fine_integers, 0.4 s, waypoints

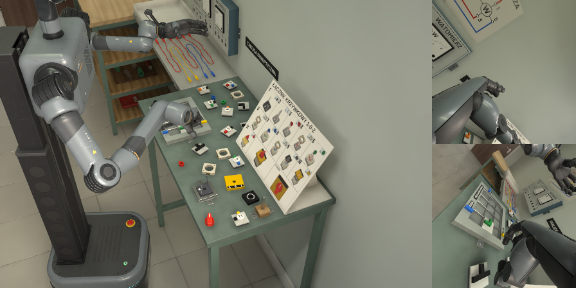R 499 -5 84, 36 7 -93, -1 100 7, 19, tips 17 22 107, 26 71 109, 6 44 75, -13 40 66. L 498 269 361, 52 -84 13, -85 -53 -5, 96, tips 17 13 122, 29 -106 123, 6 -107 125, -18 -107 121. Camera 539 -1415 1292, 2 74 -67, 100 -4 -1
49889,-452,8357,84,27762,1060,1914,1706,2170,10731,2617,7116,10939,560,4353,7470,-1311,4023,6625,49789,26868,36138,14695,-8658,17236,9600,1685,1262,12196,2906,-10595,12350,560,-10688,12460,-1799,-10703,12098

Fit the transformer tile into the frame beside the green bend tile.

55382,-13956,9414,3350,27960,466,1909,1638,2218,10776,2609,7124,10934,560,4351,7409,-1323,4045,6580,49804,26908,36123,14689,-8658,17227,9600,1684,1261,12196,2905,-10594,12350,560,-10686,12460,-1800,-10704,12098
